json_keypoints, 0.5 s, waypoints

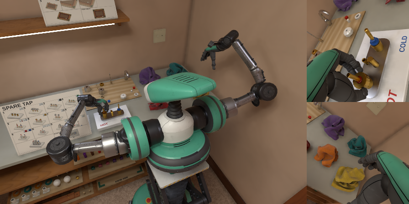R 331 -372 388, 0 0 -100, 100 0 0, 96, tips 15 -12 123, 21 106 124, 4 106 125, -13 107 122, -28 104 102. L 477 292 83, -1 0 -100, -72 70 1, 32, tips 15 -23 125, 23 -71 126, 5 -69 125, -10 -43 56, -22 -42 51. Base. Camera -438 318 920, 69 -29 -66, -39 -92 0
{"right": {"points": [331.2, -371.3, 507.6, 273.1, -371.6, 387.6, 389.1, -371.5, 387.6], "thumb": [15.0, -12.1, 123.1], "index": [21.1, 105.7, 124.2], "middle": [4.0, 106.3, 125.3], "ring": [-12.5, 106.7, 121.6], "little": [-28.2, 104.4, 102.2]}, "left": {"points": [478.5, 291.9, 203.3, 458.9, 310.4, 83.6, 496.1, 274.2, 83.1], "thumb": [14.5, -23.1, 124.7], "index": [23.4, -70.7, 125.5], "middle": [5.0, -69.4, 125.2], "ring": [-10.5, -42.8, 55.8], "little": [-21.9, -41.7, 50.8]}, "base": [0.0, 0.0, 0.000]}

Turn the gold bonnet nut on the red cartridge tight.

{"right": {"points": [331.1, -372.2, 507.0, 273.1, -372.1, 387.1, 389.1, -372.1, 387.0], "thumb": [14.9, -12.0, 123.1]}, "left": {"points": [476.4, 290.6, 203.3, 443.8, 284.6, 83.7, 505.9, 297.8, 83.0], "thumb": [15.3, -17.4, 124.8], "index": [23.7, -75.4, 125.6], "middle": [6.0, -76.3, 125.2], "ring": [-10.4, -40.9, 63.6], "little": [-21.1, -39.9, 57.4]}, "base": [-0.1, 0.1, 0.001]}
